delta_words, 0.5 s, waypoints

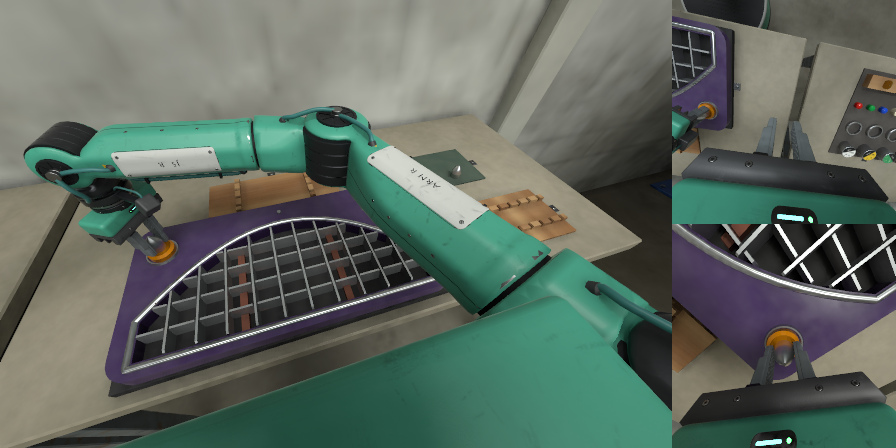R -368 415 293, 0 100 -2, -19 -2 -98, 27. L -564 237 127, 0 100 0, -95 0 -30, 22. Base. Head -17 50. Camera 1344, 0 77 64, 100 0 0

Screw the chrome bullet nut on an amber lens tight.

R down 1 away 3 cw 63 tipright 1 close 10 L right 0 B500500500
